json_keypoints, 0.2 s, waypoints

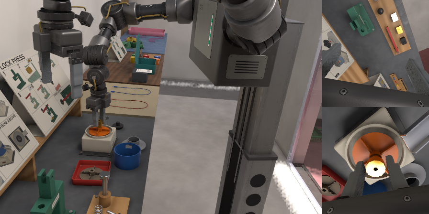R 489 -190 121, 0 0 -100, -53 -85 0, 36. L 532 341 468, 0 0 -100, -64 77 0, 110. Base. Camera 410 965 685, -14 -91 -39, -99 13 7
{"right": {"points": [489.3, -189.6, 241.4, 504.0, -166.3, 121.4, 474.4, -213.3, 121.5]}, "left": {"points": [532.6, 340.5, 588.1, 490.5, 390.4, 468.2, 574.2, 290.9, 468.0]}, "base": [0.0, 0.0, 0.000]}

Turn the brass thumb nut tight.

{"right": {"points": [488.7, -189.1, 241.3, 480.2, -162.9, 121.2, 497.3, -215.8, 121.3]}, "left": {"points": [532.3, 340.8, 587.9, 490.4, 391.0, 468.0, 573.8, 291.3, 467.7]}, "base": [0.9, 0.0, 0.001]}
